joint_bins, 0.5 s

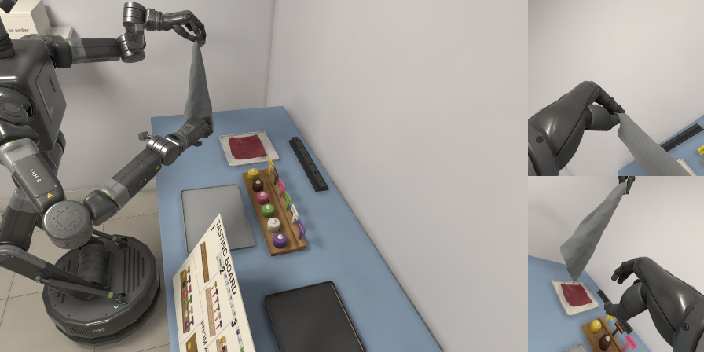R joints 45 54 -49 110 74 -20 -7, 522 -116 1101, 46 50 -73, 49 54 68, 46, tips 15 17 124, 24 77 125, 6 78 125, -10 40 66, -21 39 59. L joints 77 29 -46 115 22 -81 49, 556 88 1346, 71 -12 -70, -69 12 -72, 0, tips 14 -40 125, 24 -48 125, 6 -48 125, -10 -43 56, -22 -42 51. Torso joints 387. Base. Camera 428 -1091 1770, 24 72 -66, 96 -26 7

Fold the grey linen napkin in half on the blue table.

113 123 130 135 91 146 119 121 128 128 128 128 128 128 128 128 128 128 128 128 128 128 128 135 126 131 129 134 120 126 0 128 128 128 128 128 128 128 128 128 128 128 128 128 128 128 128 128 128 128
